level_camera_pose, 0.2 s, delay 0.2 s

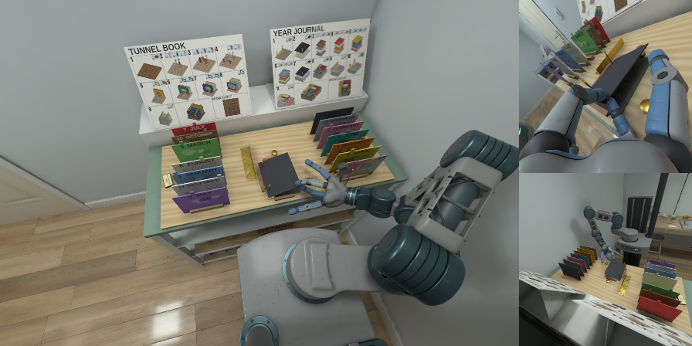R 150 676 369, -87 29 40, 34 94 4, 3, tips 0 -11 157, 98 0 155, 0 11 157, -105 0 153. Base. Head -10 58. Camera 743, 0 85 53, 100 0 0
R538669342413529540534594504003t500500500i500500500m500500500r500500500 B500500500 E500500

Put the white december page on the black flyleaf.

R541671343421549537551586496016t500494500i522500486m500506500r484500488
